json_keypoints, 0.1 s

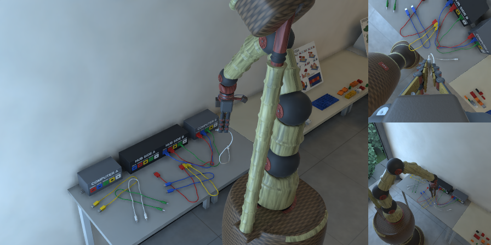R 462 -105 306, 0 -1 -100, 83 -56 1, 10. Base. Camera -592 879 1423, 65 -46 -61, -57 -82 3
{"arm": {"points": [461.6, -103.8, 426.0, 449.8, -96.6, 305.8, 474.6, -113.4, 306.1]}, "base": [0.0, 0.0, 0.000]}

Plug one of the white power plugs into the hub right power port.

{"arm": {"points": [468.8, -94.1, 414.1, 460.1, -85.7, 294.0, 479.4, -104.3, 294.3]}}
